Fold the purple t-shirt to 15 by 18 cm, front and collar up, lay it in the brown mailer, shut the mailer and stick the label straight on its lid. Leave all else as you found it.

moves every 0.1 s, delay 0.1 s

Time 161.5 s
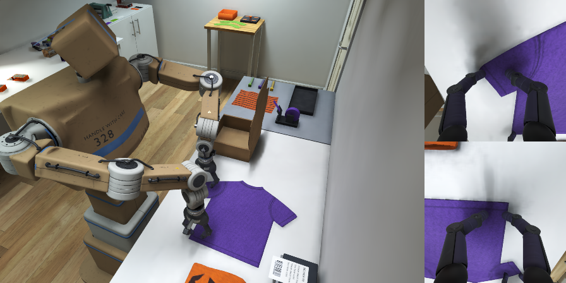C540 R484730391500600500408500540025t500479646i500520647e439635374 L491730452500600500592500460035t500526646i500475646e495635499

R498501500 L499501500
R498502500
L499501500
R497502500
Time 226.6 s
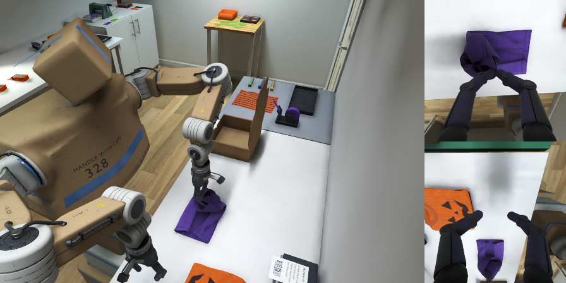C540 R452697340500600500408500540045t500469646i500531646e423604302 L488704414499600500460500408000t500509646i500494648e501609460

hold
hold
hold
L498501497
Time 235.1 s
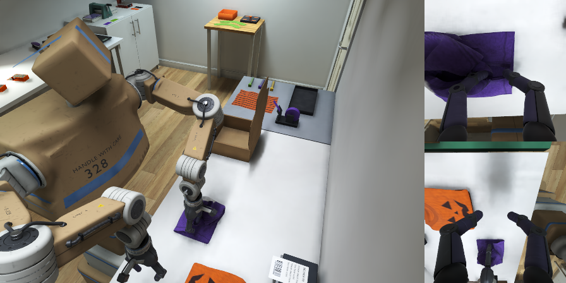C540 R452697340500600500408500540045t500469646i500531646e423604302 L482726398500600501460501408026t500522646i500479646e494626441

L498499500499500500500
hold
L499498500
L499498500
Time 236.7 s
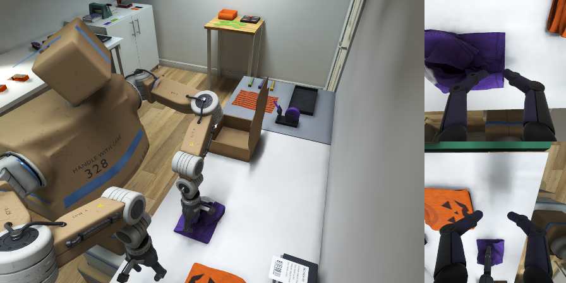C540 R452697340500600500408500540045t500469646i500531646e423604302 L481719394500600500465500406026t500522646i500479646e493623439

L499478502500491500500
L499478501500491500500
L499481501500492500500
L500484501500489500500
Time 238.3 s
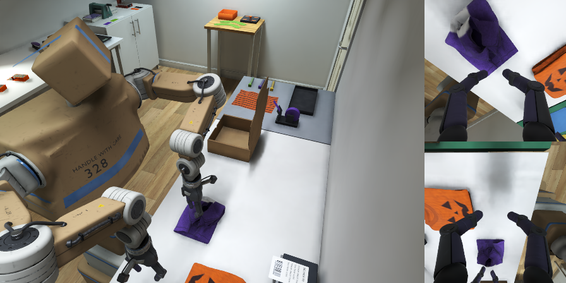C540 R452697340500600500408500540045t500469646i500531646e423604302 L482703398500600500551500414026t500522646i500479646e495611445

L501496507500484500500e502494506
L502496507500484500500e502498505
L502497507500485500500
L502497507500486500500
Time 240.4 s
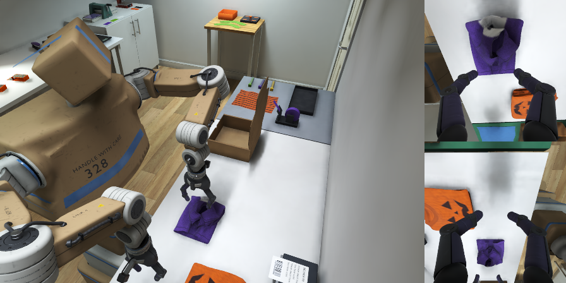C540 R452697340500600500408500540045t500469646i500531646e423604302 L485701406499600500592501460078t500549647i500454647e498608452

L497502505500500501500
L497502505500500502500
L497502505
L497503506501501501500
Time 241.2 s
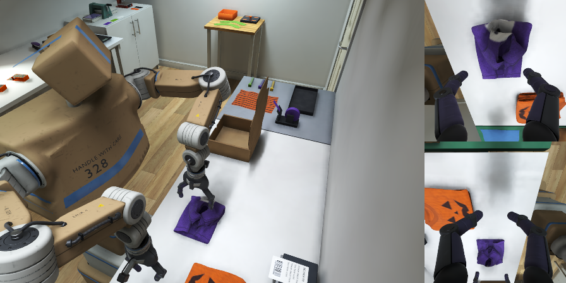C540 R452697340500600500408500540045t500469646i500531646e423604302 L483704410495600502591505460104t500561647i500440647e499610454

L496503507501500501500
L496503506501500502500
L496503506
L497503507500500502500
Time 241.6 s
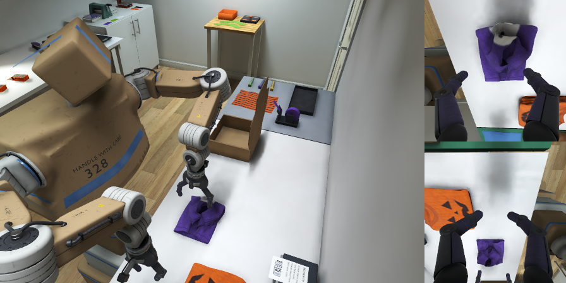C540 R452697340500600500408500540045t500469646i500531646e423604302 L482706412493600503591507460104t500561647i500440647e500611455

L497503507
L497503506501500501500
L496503506501500501500
L496503505501500502500
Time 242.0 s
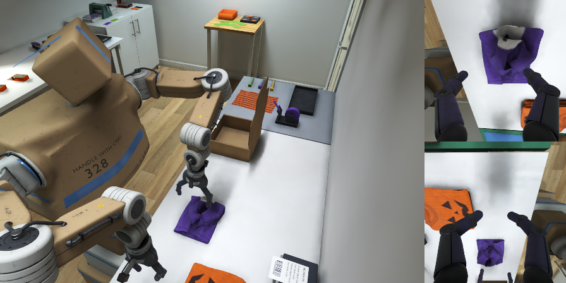C540 R452697340500600500408500540045t500469646i500531646e423604302 L481708414491600504591509460104t500561647i500440647e501613457

L496502505
L497502505500500501500
L497502505500500501500
L497502505
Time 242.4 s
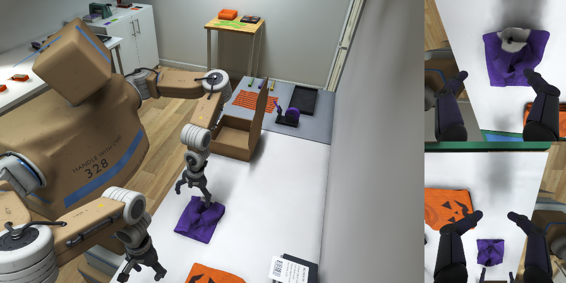C540 R452697340500600500408500540045t500469646i500531646e423604302 L480709416489599504591512460104t500561647i500440647e501614458

L497501505501500501500
L498501504
L498501503500500501500
hold
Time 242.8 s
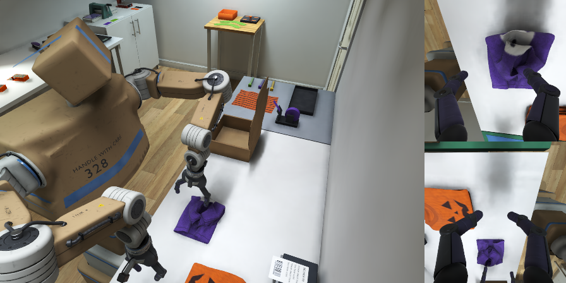C540 R452697340500600500408500540045t500469646i500531646e423604302 L479710418488599505591513460104t500561647i500440647e502615459

hold
L499499501
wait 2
L498502501
L498506501
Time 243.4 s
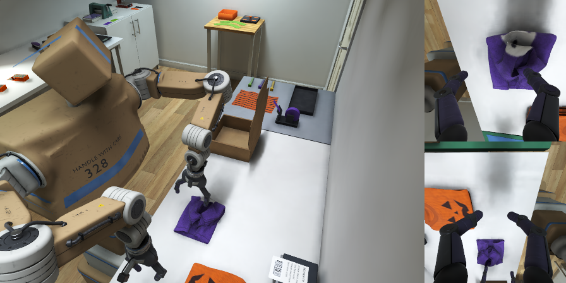C540 R452697340500600500408500540045t500469646i500531646e423604302 L479711418487599505591514460104t500561647i500440647e502615460

L497509502
L497510502
L497511501
L496512501
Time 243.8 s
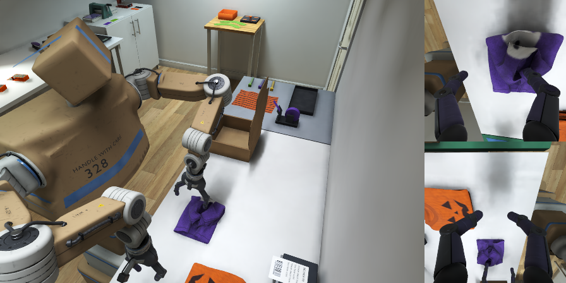C540 R452697340500600500408500540045t500469646i500531646e423604302 L478715419487599505591514460104t500561647i500440647e502618459

L496512502
L496511502
L497509501
L497508501
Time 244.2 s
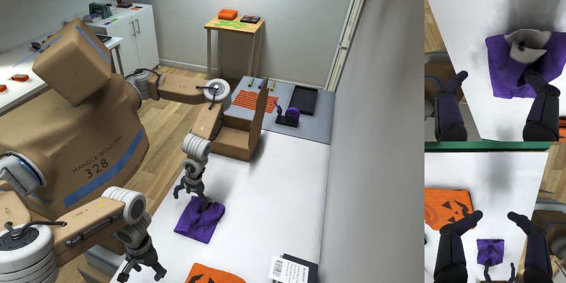C540 R452697340500600500408500540045t500469646i500531646e423604302 L476720419487599505591514460104t500561647i500440647e502622458

hold
hold
L499499500
L499499500501500500500
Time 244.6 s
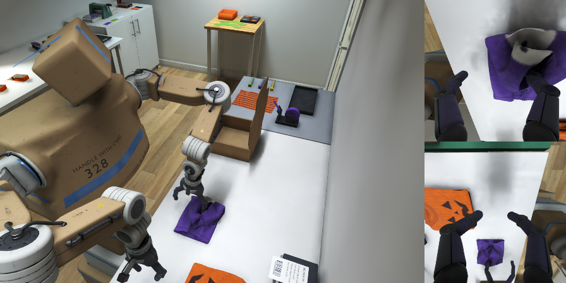C540 R452697340500600500408500540045t500469646i500531646e423604302 L476722419487599505591514460104t500561647i500440647e502624458

L499499501
hold
hold
L497499499
L494499498
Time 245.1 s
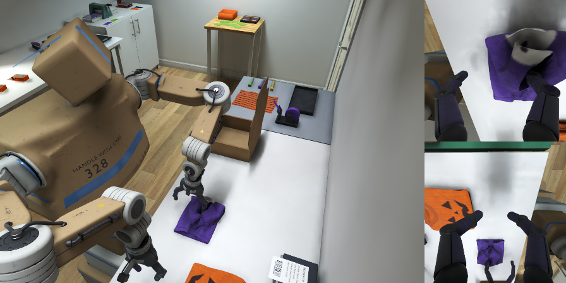C540 R452697340500600500408500540045t500469646i500531646e423604302 L476722419487599506591514460104t500561647i500440647e501624457

L492499497499500500500e498497494
L492498497e498497495
L491498497
L490499497
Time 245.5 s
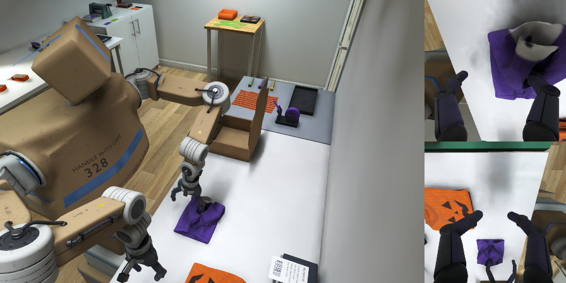C540 R452697340500600500408500540045t500469646i500531646e423603302 L474722418487599505591514460104t500561647i500440647e501623455

L489499496
L489499495
L489499494
L489498494
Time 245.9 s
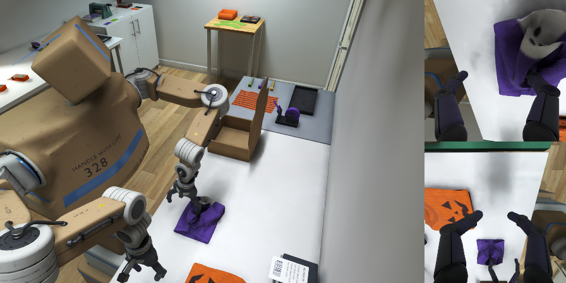C540 R452697340500600500408500540045t500469646i500531646e423603302 L469722416487599505591514460104t500561647i500440647e500624452

L489498495
L489498495
L489498495
L489499494
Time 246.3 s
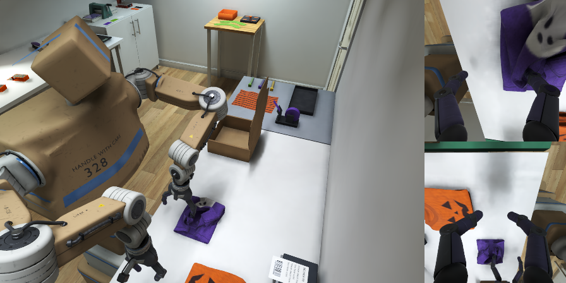C540 R452697340500600500408500540045t500469646i500531646e423603302 L465722413487599505591514460104t500561647i500440647e498625448

L490499495
L491499495
L491499496
L492500496
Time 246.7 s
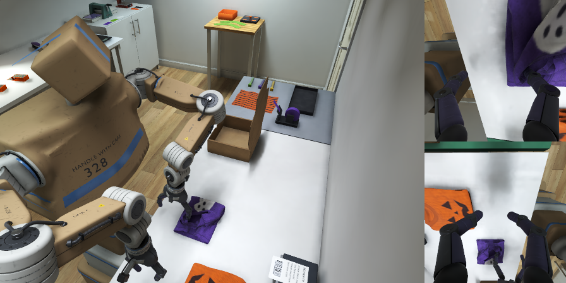C540 R452697340500600500408500540045t500469646i500531646e423603302 L461722411487599505591514460104t500561647i500440647e496626445

L493500496
L494500497
hold
hold
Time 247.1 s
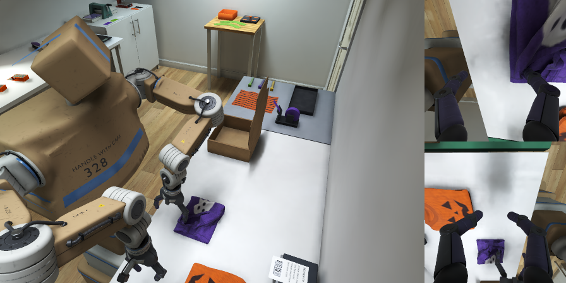C540 R452697340500600500408500540045t500469646i500531646e423603302 L458723409487599505591514460105t500561647i500440647e495627442

hold
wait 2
L498499498
L497499496
L496499494500499499500
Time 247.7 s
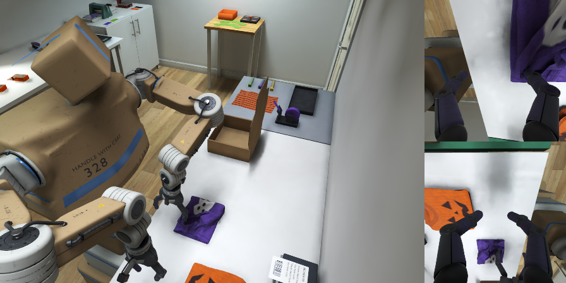C540 R452697340500600500408500540045t500469646i500531646e423603302 L458723408487599505591514460105t500561647i500440647e495627442

L496500494
L496500493
L496500493
L495500492
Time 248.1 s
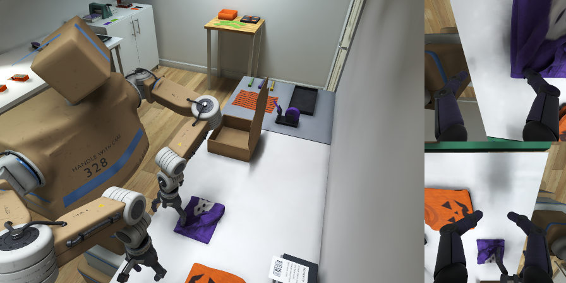C540 R452697340500600500408500540045t500469646i500531646e423603302 L457723405488599505591513461105t500561647i500440647e493627439

L496500492
L497500493
L497501493499500500500
L497501494
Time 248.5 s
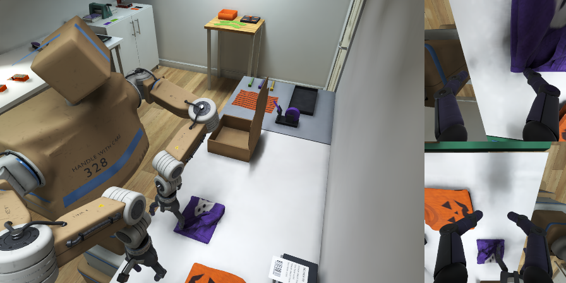C540 R452697340500600500408500540045t500469646i500531646e423603302 L455723401488599505591514461105t500561647i500440647e490628436

L498500495
hold
hold
hold
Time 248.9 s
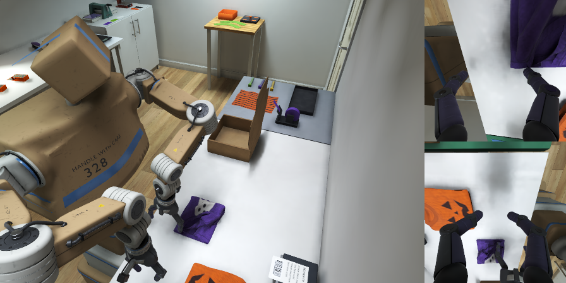C540 R452697340500600500408500540045t500469646i500531646e423603302 L455724399488599505591513461105t500561647i500440647e489628434

L500492500
L501485500
L502480499
L503480498
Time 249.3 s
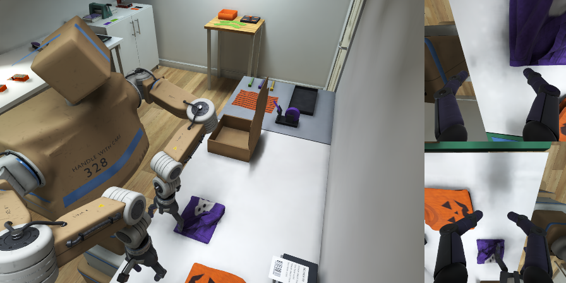C540 R452697340500600500408500540045t500469646i500531646e423603302 L455721399488599505591513461105t500561647i500440647e490627435

L505484497500501499500
L507489498500501498500
L513492499499500497500
L519493501498500496500
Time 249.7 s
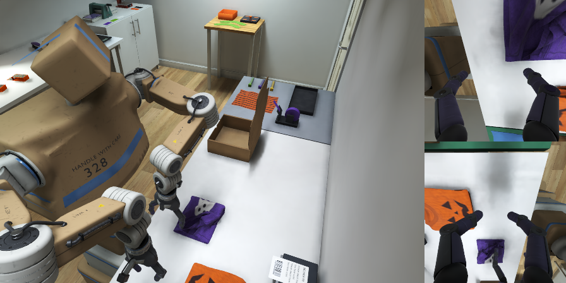C540 R452697340500600500408500540045t500469646i500531646e423603302 L457715397489599505591512460105t500561647i500440647e490622435

L526494502498500495500
L530495503498500495500
L531496504498500495500
L530498504497500494500
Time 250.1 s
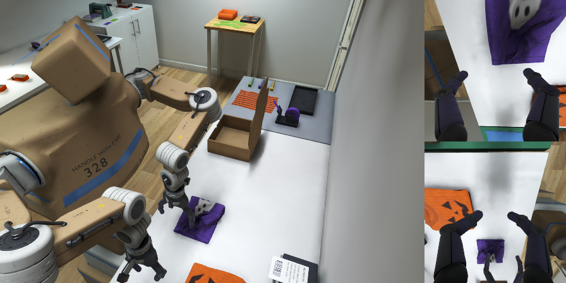C540 R452697340500600500408500540045t500469646i500531646e423603302 L468713397495600502591505460105t500561647i500440647e492619438

L528499503497500494500
L526499502497500493500
L524500502497500493500
L521502501498500493500e502497503
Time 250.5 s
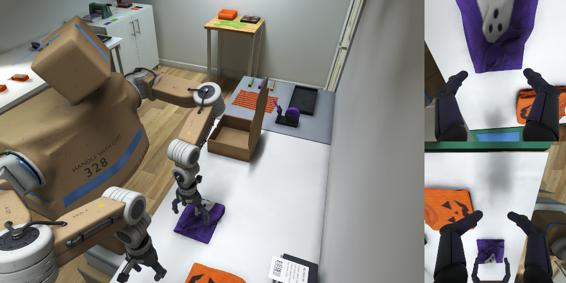C540 R452697340500600500408500540045t500469646i500531646e423603302 L480713398504600498591496460105t500561647i500440647e495617443

L520503501498500494500e501498502
L517503501498500494500
L516503502497500495500
L513502502498500496500
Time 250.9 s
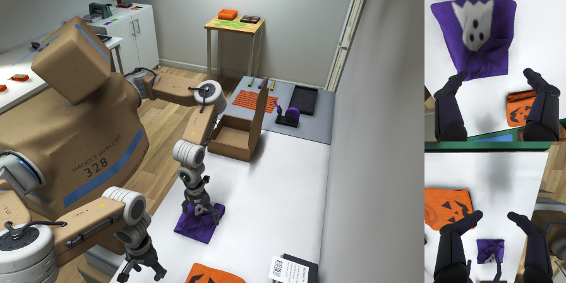C540 R452697340500600500408500540045t500469646i500531646e423603302 L489714398512599495591487460105t500561647i500440647e496616444

L507501501
hold
hold
hold
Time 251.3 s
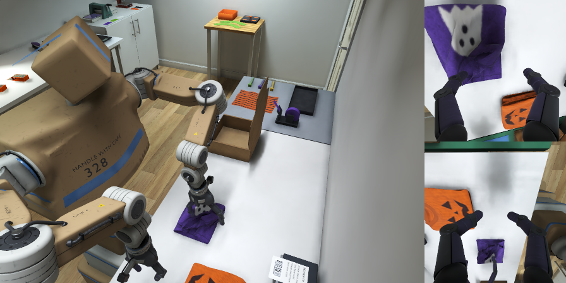C540 R452697340500600500408500540045t500469646i500531646e423603302 L493715398516599494590483460105t500561647i500440647e496617445

L499501501
L500504500
L500506499
L500506499499500499500
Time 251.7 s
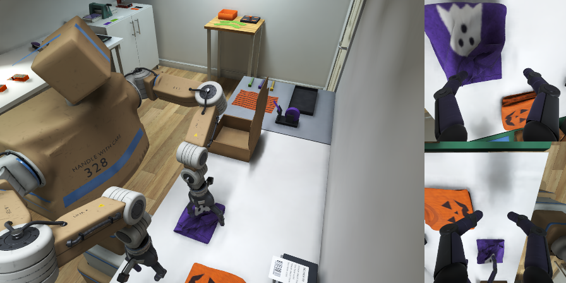C540 R452697340500600500408500540045t500469646i500531646e423603302 L493717398516599494590483460105t500561647i500440647e496618445

L500506500
L500508500
L501509500
L503509500
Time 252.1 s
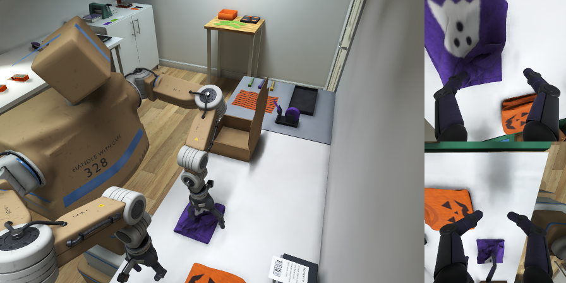C540 R452697340500600500408500540045t500469646i500531646e423603302 L494720397516598493590482460105t500561647i500440647e496620444

L504508501
L505506502
L508503504
L510501505
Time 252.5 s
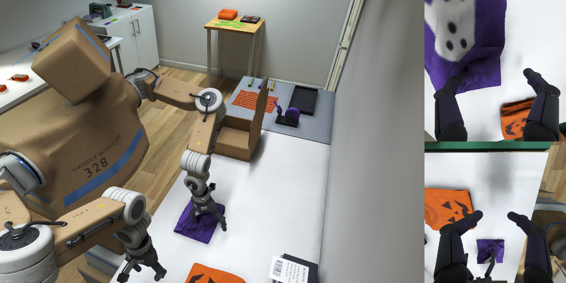C540 R452697340500600500408500540045t500469646i500531646e423603302 L496724398516598493590482460105t500561647i500440647e496623444

L511499504
L512498502
L512498500
L511498498
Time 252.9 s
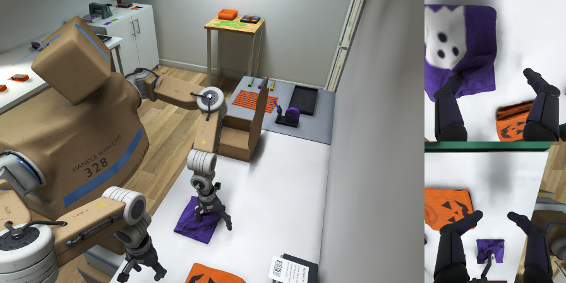C540 R452697340500600500408500540045t500469646i500531646e423603302 L501724399516598493590482460105t500561647i500440647e497623446

L508497496
L506497493
L504497490
L502498489
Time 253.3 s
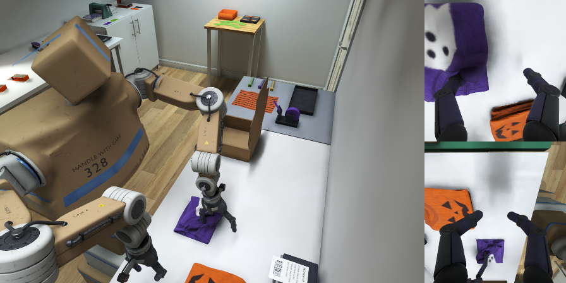C540 R452697340500600500408500540045t500469646i500531646e423603302 L505723396516598493590482460105t500561647i500440647e497623446

L500498489
L500498490
L500499491
L500499492
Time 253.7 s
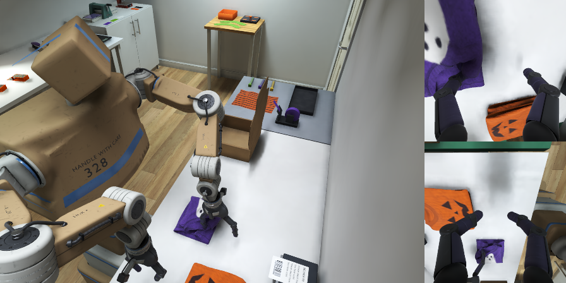C540 R452697340500600500408500540045t500469646i500531646e423603302 L505723391516598493590482460105t500561647i500440647e494624441

L499499492
L498498493
L498498494
L499499495
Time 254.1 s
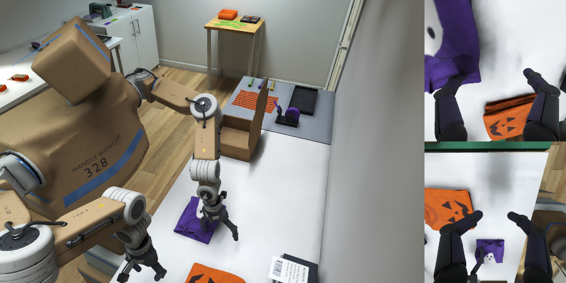C540 R452697340500600500408500540045t500469646i500531646e423603302 L505723387516598493590482460105t500561647i500440647e492625438

L499499498
hold
L499498501
hold
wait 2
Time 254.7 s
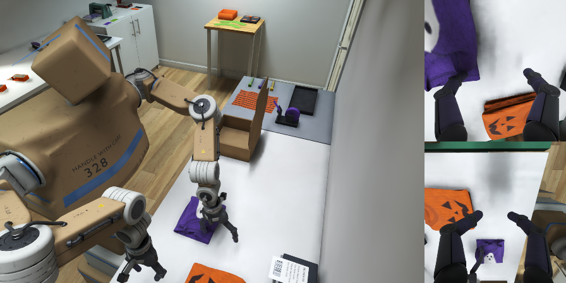C540 R452697340500600500408500540045t500469646i500531646e423603302 L505723386517598493590482460105t500561647i500440647e492625437

L499499499
L499499497
L499500495
L498500494
L498499493500499500500
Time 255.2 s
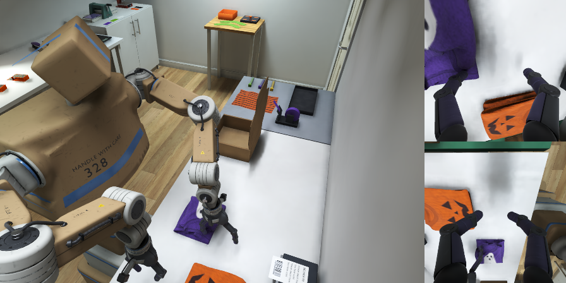C540 R452697340500600500408500540045t500469646i500531646e423603302 L505723385516598493590482460105t500561647i500440647e490625435

L498499493
L497500493
L496500493
L497499494500500500500
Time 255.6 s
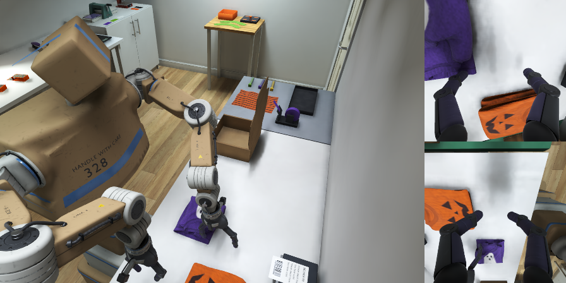C540 R452697340500600500408500540045t500469646i500531646e423603302 L504724381516598493590482461105t500561647i500440647e488627432

L497499495
L498500495
L498499496
hold
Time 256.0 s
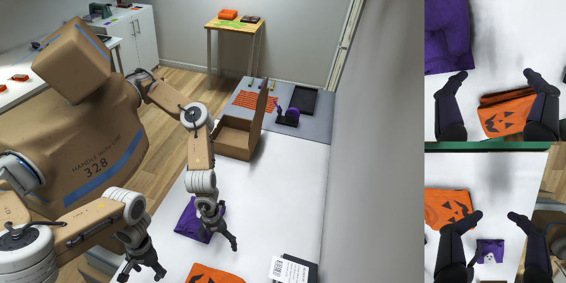C540 R452697340500600500408500540045t500469646i500531646e423603302 L503724378516598494590483461105t500561647i500440647e485628429

hold
L499499501
hold
hold
L498492503t500498500
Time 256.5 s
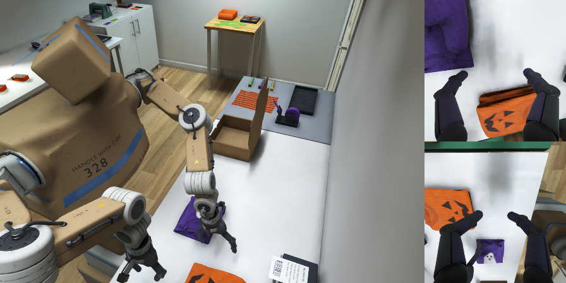C540 R452697340500600500408500540045t500469646i500531646e423603302 L503724377516598493590483461105t500561647i500440647e484628428

L497484504500501500500t500493500i500509501
L496480505t500497500i500503500
L495481506t500493500i500511501
L494485508501500501500t500501499i500499499
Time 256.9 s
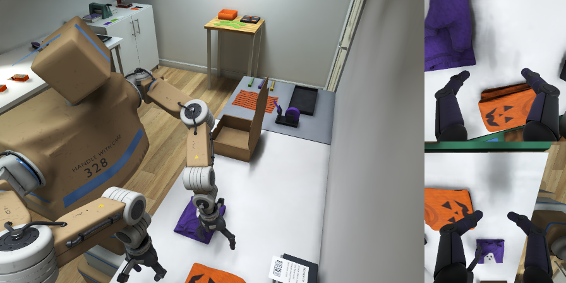C540 R452697340500600500408500540045t500469646i500531646e423603302 L502719378516598493590482460095t500557647i500444647e486624430

L493488510501500502500t500497500i500508500
L492491514502500504500t500503499i500495499
L492493519502500505500t500502500
L491494523502500505500e511492514
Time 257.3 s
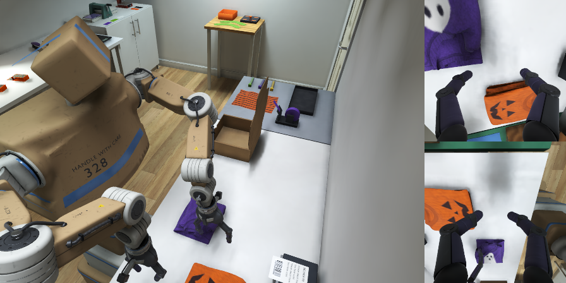C540 R452697340500600500408500540045t500469646i500531646e423603302 L500715382514599495590485460089t500555646i500449647e489620433

L491494527502500505500
L492495531503500506500i500499500
L492496532503500506500
L493497531502500505500
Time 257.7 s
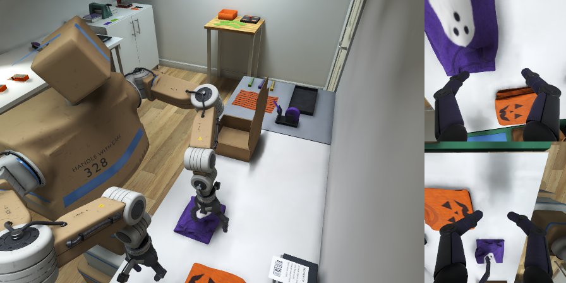C540 R452697340500600500408500540045t500469646i500531646e423603302 L496713392506600498591493459098t500557646i500443646e494617441

L493498529502500505500
L494500527
L494501526
L495502524
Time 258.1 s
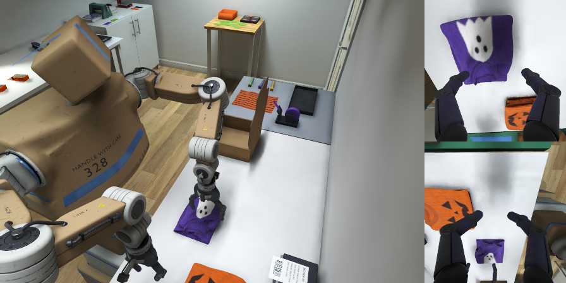C540 R452697340500600500408500540045t500469646i500531646e423603302 L493712404500600500591500459098t500558646i500443646e499616451

L496502522
L498503521
L498503520
L498503517
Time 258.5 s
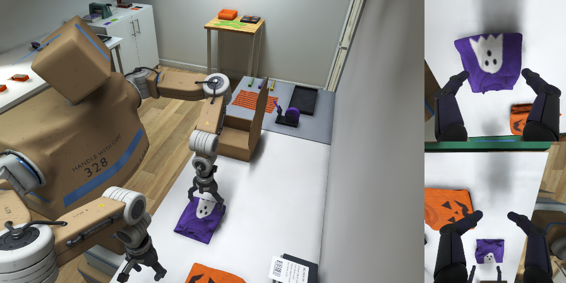C540 R452697340500600500408500540045t500469646i500531646e423603302 L492714413500600500591500459098t500558646i500443646e502617458

L498503514
L499502509
hold
hold
